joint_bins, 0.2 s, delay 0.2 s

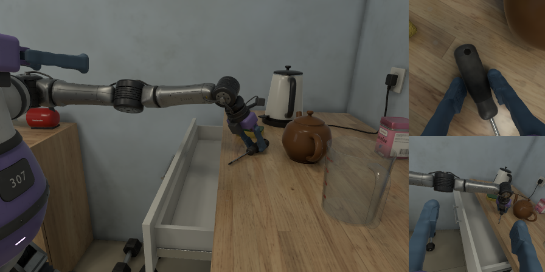R joints 57 34 -7 126 -85 76 4, 401 -125 1210, 33 93 -18, 94 -33 1, 100. L joints 86 5 -61 25 -141 75 65, 789 247 934, 48 25 -84, 68 -72 17, 33. Torso joints 149. Camera 694 -590 1248, -8 94 -33, 100 9 1

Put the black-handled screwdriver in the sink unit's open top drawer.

128 128 128 128 128 128 128 255 130 137 128 150 130 143 133 1 128
